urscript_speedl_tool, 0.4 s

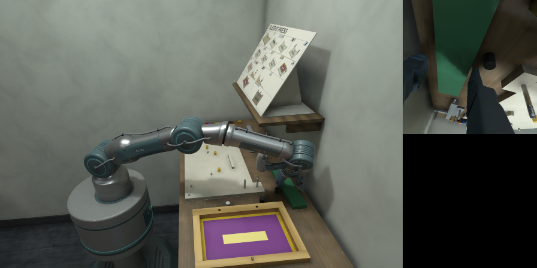R 289 658 767, -5 86 50, -100 0 -9, 66. Base. Camera 1491, -3 48 88, 100 6 0

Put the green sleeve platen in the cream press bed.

speedl(in_tool([0.001, -0.006, 0.031, 0.00, 0.00, 0.00]), a=5)
rq_move(69)
set_base([0.000, 0.000, 0.000])
